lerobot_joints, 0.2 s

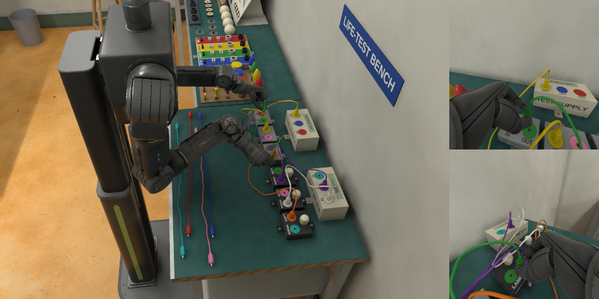R joints -11 -7 -38 100 -61 -75 125, 420 -30 99, 62 21 -76, 32 -95 0, 3, tips 13 29 104, 13 51 105, 6 38 53, -9 36 47, -18 35 43. L joints -19 23 1 111 21 -37 57, 445 259 96, 37 -54 -76, -82 -57 0, 2, tips 11 -30 104, 13 -52 105, 5 -38 53, -9 -36 47, -18 -35 42. Torso joints 864. Base. Camera 157 -894 1050, 8 70 -71, 99 -12 0
{"right_j1.pos": -10.7, "right_j2.pos": -7.1, "right_j3.pos": -38.2, "right_j4.pos": 100.3, "right_j5.pos": -61.3, "right_j6.pos": -75.1, "right_j7.pos": 125.4, "right_grip.pos": 3, "right_thumb_x.pos": 12.9, "right_thumb_y.pos": 29.1, "right_thumb_z.pos": 104.5, "right_index_x.pos": 13.2, "right_index_y.pos": 51.1, "right_index_z.pos": 105.0, "right_middle_x.pos": 5.9, "right_middle_y.pos": 37.5, "right_middle_z.pos": 52.8, "right_ring_x.pos": -8.5, "right_ring_y.pos": 35.6, "right_ring_z.pos": 47.2, "right_little_x.pos": -18.2, "right_little_y.pos": 34.9, "right_little_z.pos": 42.7, "left_j1.pos": -19.5, "left_j2.pos": 23.3, "left_j3.pos": 0.7, "left_j4.pos": 110.8, "left_j5.pos": 20.7, "left_j6.pos": -37.0, "left_j7.pos": 56.8, "left_grip.pos": 3, "left_thumb_x.pos": 10.8, "left_thumb_y.pos": -30.1, "left_thumb_z.pos": 103.7, "left_index_x.pos": 13.1, "left_index_y.pos": -51.9, "left_index_z.pos": 105.3, "left_middle_x.pos": 5.3, "left_middle_y.pos": -37.7, "left_middle_z.pos": 52.5, "left_ring_x.pos": -8.8, "left_ring_y.pos": -36.1, "left_ring_z.pos": 46.5, "left_little_x.pos": -18.4, "left_little_y.pos": -35.5, "left_little_z.pos": 42.4, "t1.pos": 863.6, "forward.pos": 0.0, "left.pos": 0.0, "turn_left.pos": 0.0}

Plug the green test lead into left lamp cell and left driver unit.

{"right_j1.pos": -7.1, "right_j2.pos": -5.2, "right_j3.pos": -40.7, "right_j4.pos": 93.8, "right_j5.pos": -59.4, "right_j6.pos": -75.8, "right_j7.pos": 131.8, "right_grip.pos": 0, "right_thumb_x.pos": 15.0, "right_thumb_y.pos": 47.7, "right_thumb_z.pos": 97.0, "right_index_x.pos": 16.1, "right_index_y.pos": 34.1, "right_index_z.pos": 98.6, "right_middle_x.pos": 5.8, "right_middle_y.pos": 37.0, "right_middle_z.pos": 53.5, "right_ring_x.pos": -8.9, "right_ring_y.pos": 35.0, "right_ring_z.pos": 47.0, "right_little_x.pos": -17.7, "right_little_y.pos": 34.2, "right_little_z.pos": 43.5, "left_j1.pos": -18.2, "left_j2.pos": 22.3, "left_j3.pos": -0.8, "left_j4.pos": 105.7, "left_j5.pos": 20.5, "left_j6.pos": -33.0, "left_j7.pos": 55.8, "left_grip.pos": 0, "left_thumb_x.pos": 11.5, "left_thumb_y.pos": -40.9, "left_thumb_z.pos": 99.9, "left_index_x.pos": 15.1, "left_index_y.pos": -40.4, "left_index_z.pos": 101.4, "left_middle_x.pos": 5.3, "left_middle_y.pos": -37.8, "left_middle_z.pos": 52.6, "left_ring_x.pos": -8.5, "left_ring_y.pos": -35.8, "left_ring_z.pos": 46.7, "left_little_x.pos": -17.8, "left_little_y.pos": -34.7, "left_little_z.pos": 43.1, "t1.pos": 863.5, "forward.pos": 0.0, "left.pos": 0.0, "turn_left.pos": 0.0}
